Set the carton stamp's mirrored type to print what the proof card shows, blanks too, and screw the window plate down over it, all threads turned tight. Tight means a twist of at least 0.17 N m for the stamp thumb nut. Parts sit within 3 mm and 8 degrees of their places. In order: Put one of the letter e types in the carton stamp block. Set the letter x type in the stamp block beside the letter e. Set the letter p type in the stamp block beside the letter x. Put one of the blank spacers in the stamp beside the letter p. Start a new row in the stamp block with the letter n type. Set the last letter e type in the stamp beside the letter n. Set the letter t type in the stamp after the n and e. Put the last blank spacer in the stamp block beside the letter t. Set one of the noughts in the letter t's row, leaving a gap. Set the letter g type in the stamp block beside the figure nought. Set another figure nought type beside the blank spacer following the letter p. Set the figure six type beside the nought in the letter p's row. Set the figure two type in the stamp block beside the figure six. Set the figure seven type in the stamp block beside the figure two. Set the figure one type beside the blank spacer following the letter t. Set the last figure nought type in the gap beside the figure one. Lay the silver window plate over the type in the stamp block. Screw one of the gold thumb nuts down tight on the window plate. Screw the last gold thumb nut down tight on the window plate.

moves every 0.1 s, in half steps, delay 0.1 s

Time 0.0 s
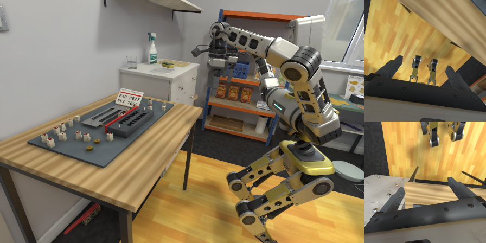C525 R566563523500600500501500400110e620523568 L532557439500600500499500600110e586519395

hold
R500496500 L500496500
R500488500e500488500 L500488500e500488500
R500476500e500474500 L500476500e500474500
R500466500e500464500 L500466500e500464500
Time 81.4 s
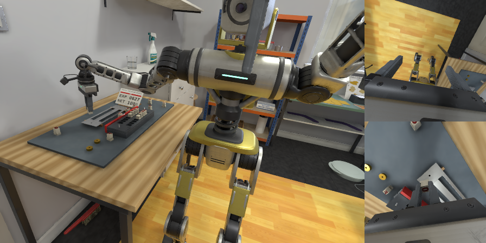C525 R399600460499600500431499572018e464568481 L532513302500600500405500531110e591475339

R623502505499462498500
R623502505499462498500e616502512
R616502505501464497500e612498502
R600506503501468497500
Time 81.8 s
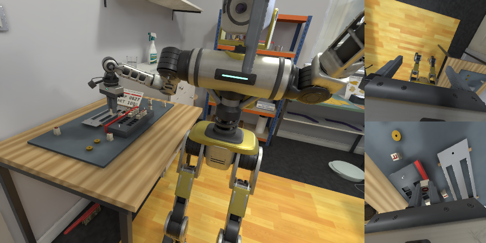C525 R425600461499600500413499550018e489569486 L532513302500600500405500531110e591475339

R578510501499476498500
R552514502499484498500
R527512501499492498500
R510508501
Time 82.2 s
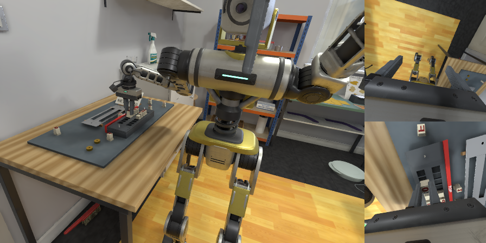C525 R443601462499600500405499533018e508567485 L532513302500600500405500531110e591475339

hold
R500500500
hold
R500502500
R500508500
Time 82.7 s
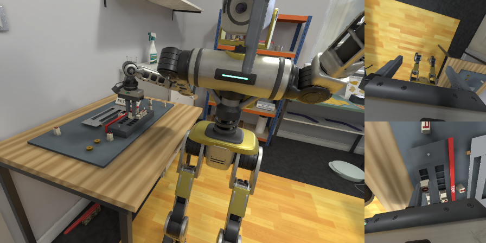C525 R444602462500600500405500532018e510567484 L532513302500600500405500531110e591475339

R500510500
R499512498
R499512498
R500512500
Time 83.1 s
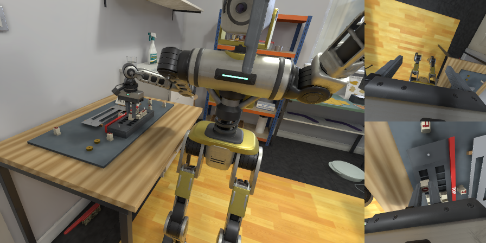C525 R444605462500600500405500532018e510568484 L532513302500600500405500531110e591475339

R500510500
R502510499
R502512499
R500512500
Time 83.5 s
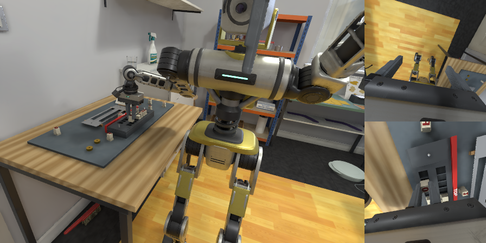C525 R444607462500600500405500532018e511569483 L532513302500600500405500531110e591475339

R500510500
R500510500
R500512500
R500512500
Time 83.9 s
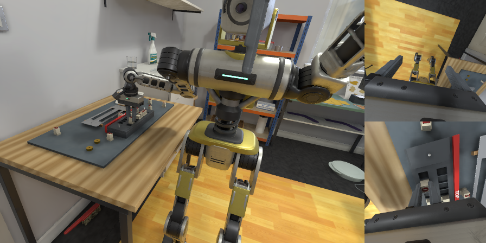C525 R444610462500600500405500532018e511569483 L532513302500600500405500531110e591475339

R500512500
R500510500
Re501508494
hold
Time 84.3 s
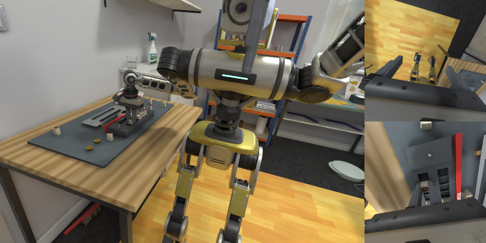C525 R444612462500600500405500532018e512570482 L532513302500600500405500531110e591475339

hold
R500500500500500500510
R500500500500500500509
hold
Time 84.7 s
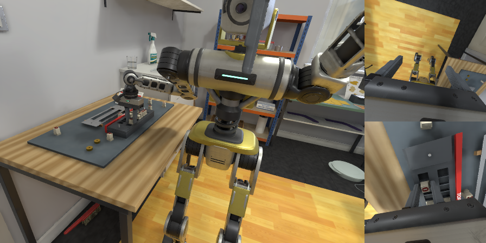C525 R444612462500600500405500532028e512571481 L532513302500600500405500531110e591475339

hold
R500494500
R499480498
R492468498
R479466494
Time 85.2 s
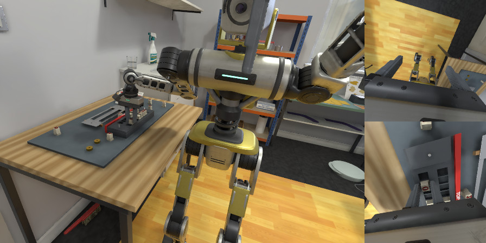C525 R444610462500600500405500532027e512570482 L532513302500600500405500531110e591475339

R458474487500502500504
R432488478
R411498470499504498500
R394502467e380512493
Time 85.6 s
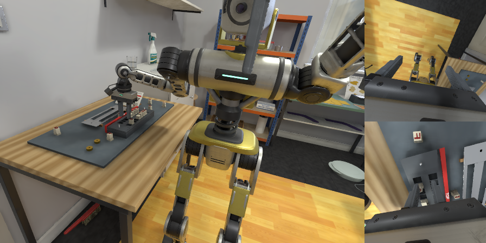C525 R437605460500600500405500533031e499570485 L532513302500600500405500531110e591475339

R387500464500504500500e378508483
R386500463e381498476
R384500462501504502500e386490470
R382500463e392484464
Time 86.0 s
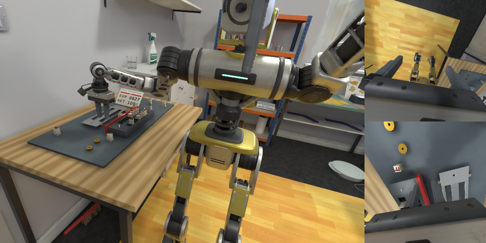C525 R411605451501600500406501535031e472571482 L532513302500600500405500531110e591475339

R385500464499502503500e397478458
R385500464499504503500e403472452
R389504466e410468447
R401514470501502502500
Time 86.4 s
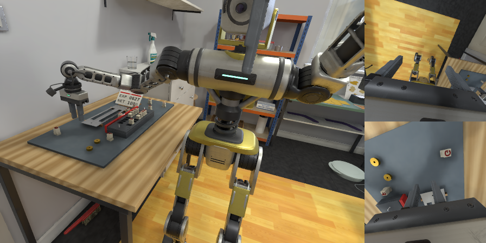C525 R389605444501600500407501537031e449566473 L532513302500600500405500531110e591475339

R421524475
R448528484499502503500
R470526491
hold
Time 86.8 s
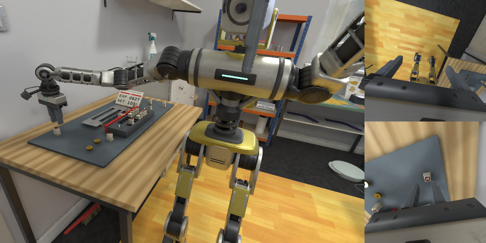C525 R368609438501600500408501539031e435560462 L532513302500600500405500531110e591475339

R497504499
hold
hold
R500522500500502500500
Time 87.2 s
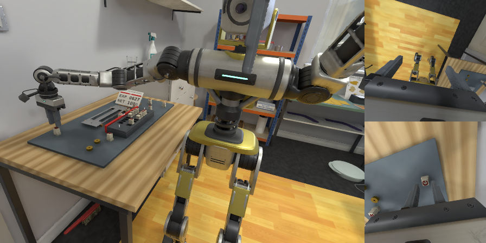C525 R366611437500600500408500540031e434560461 L532513302500600500405500531110e591475339

R500538500500506500500
R500536500
R501526502
R500514500
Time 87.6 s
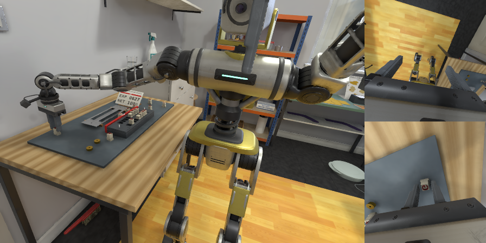C525 R366617437500600500409500542031e435562461 L532513302500600500405500531110e591475339

R500506500500500500483
hold
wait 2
R500498500
R500486500
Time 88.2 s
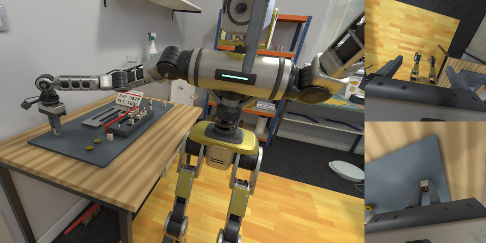C525 R366618437500600500409500542018e435562460 L532513302500600500405500531110e591475339

R501470502
R506448501
R514432503
R537434509500498500500
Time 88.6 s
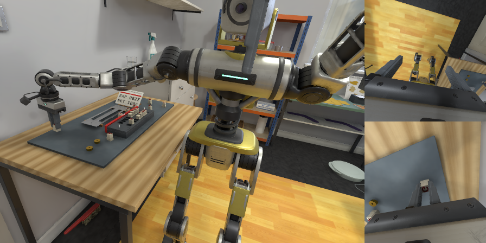C525 R367614437500600500409500542018e435560462 L532513302500600500405500531110e591475339

R564446517e540520536
R590468524501496497500
R611488530501494497500
R620500533501494497500
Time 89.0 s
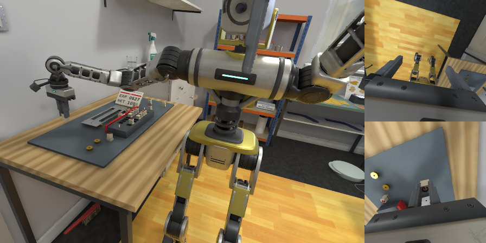C525 R377600440499600500409499541018e444564470 L532513302500600500405500531110e591475339

R622502532499494498500e603520554
R624502531499496498500e607504553
R625502532501496497500
R625502532501494497500
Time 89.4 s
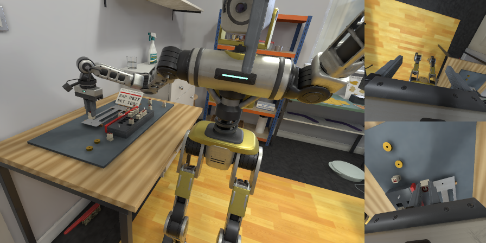C525 R406600448499600500407499536018e466568482 L532513302500600500405500531110e591475339

R623502529499494498500
R611504527499496498500
R594506522499496498500
R566512516e580502490
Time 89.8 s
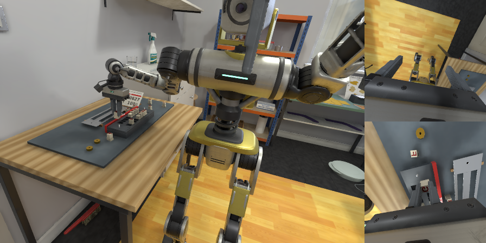C525 R429600454499600500406499533018e493568487 L532513302500600500405500531110e591475339

R540516510
R519512504
hold
hold
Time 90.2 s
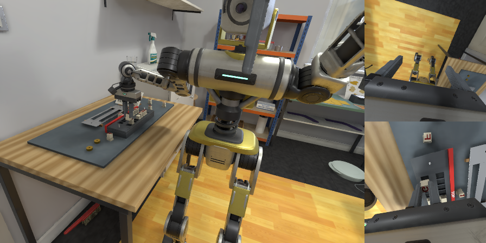C525 R442602457500600500405500532018e505568485 L532513302500600500405500531110e591475339

hold
R500504500
R500508500
R500510500
R500510500
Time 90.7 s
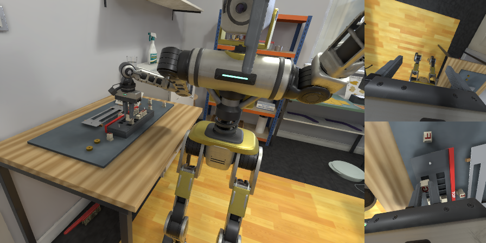C525 R442603457500600500405500532018e506569485 L532513302500600500405500531110e591475339

R502512499
R502512499
R500510500
R499510498
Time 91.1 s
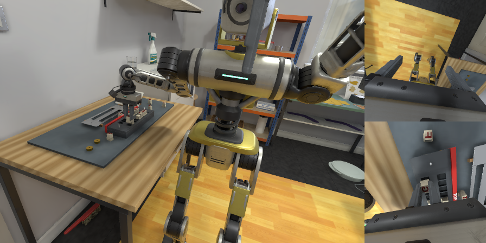C525 R442606457500600500405500532018e507569484 L532513302500600500405500531110e591475339

R500512500
R500512500
R500510500
R500510500
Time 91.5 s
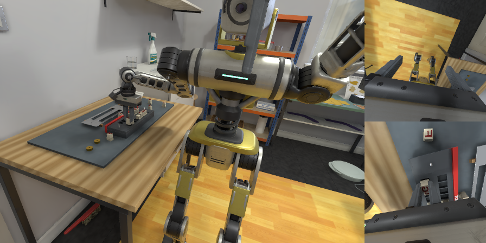C525 R442608457500600500405500532018e507570483 L532513302500600500405500531110e591475339

R500512500
R500512500
R500512500
R500510500
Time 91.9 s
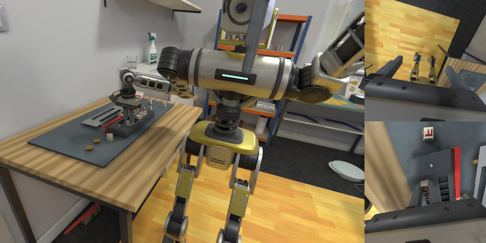C525 R442611457500600500405500532018e508571483 L532513302500600500405500531110e591475339

hold
hold
R500500500500500500510
R500500500500500500509
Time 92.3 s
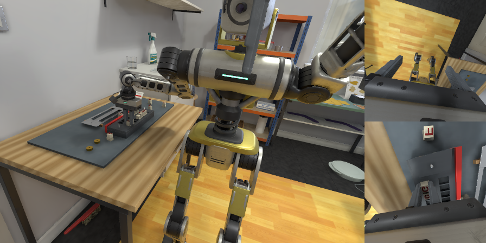C525 R442612457500600500405500532018e508571483 L532513302500600500405500531110e591475339

hold
hold
hold
R500488500
R497472499
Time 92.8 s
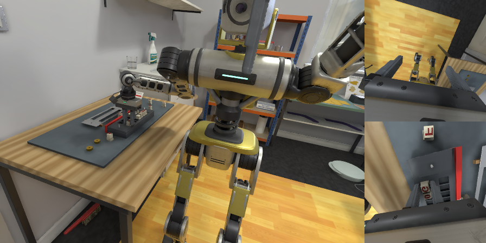C525 R442612457500600500405500532027e508571483 L532513302500600500405500531110e591475339

R486466493500502500500
R471470486500506500504
R446482473500512500500
R422494463500518500500e395524493
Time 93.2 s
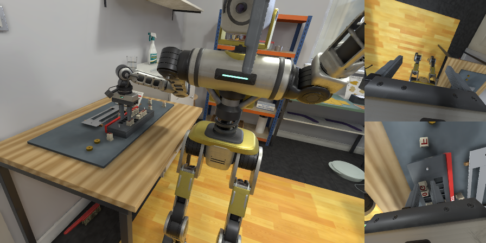C525 R439606455500600500406500534028e502570485 L532513302500600500405500531110e591475339

R404500453500520500500e379520484
R395500447500522500500e372492489
R400506451500520500500e386484484
R414512457500518500500
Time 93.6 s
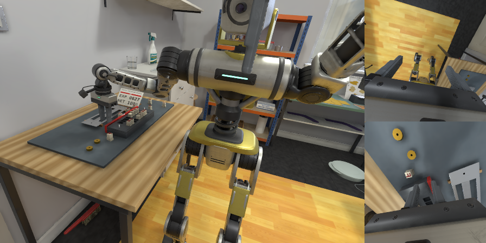C525 R416605444500600500413500549031e477572483 L532513302500600500405500531110e591475339

R436520468501514502500
R461526480501508502500
R482520491
hold
